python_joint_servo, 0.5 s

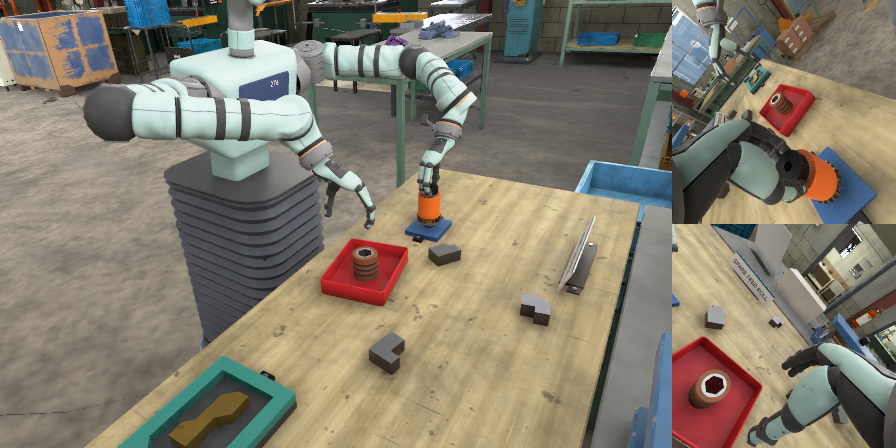R joints 93 83 -83 119 -133 67 -137, 525 -246 172, -1 0 -100, 99 10 -1, 74, tips 13 -4 105, 18 83 106, 3 82 106. L joints 90 46 -79 78 137 -65 -33, 555 52 115, 0 1 -100, 1 100 1, 32, tips 12 -18 105, 18 -63 105, 3 -62 105. Torso joints 211. Base. Camera 975 -897 594, -52 70 -48, 82 56 -6
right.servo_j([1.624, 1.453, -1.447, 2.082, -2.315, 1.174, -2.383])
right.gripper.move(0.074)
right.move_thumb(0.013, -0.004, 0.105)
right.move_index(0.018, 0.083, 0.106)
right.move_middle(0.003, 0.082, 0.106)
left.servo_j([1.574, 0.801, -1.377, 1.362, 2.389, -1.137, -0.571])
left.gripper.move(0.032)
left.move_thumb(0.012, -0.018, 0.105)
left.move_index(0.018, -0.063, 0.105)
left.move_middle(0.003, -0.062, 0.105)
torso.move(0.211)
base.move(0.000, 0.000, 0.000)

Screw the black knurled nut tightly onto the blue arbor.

right.servo_j([1.625, 1.455, -1.446, 2.086, -2.316, 1.176, -2.382])
right.move_index(0.018, 0.083, 0.105)
right.move_middle(0.003, 0.083, 0.106)
left.servo_j([1.550, 0.381, -1.025, 0.693, 2.716, -2.258, -1.044])
left.gripper.move(0.018)
left.move_thumb(0.012, -0.020, 0.105)
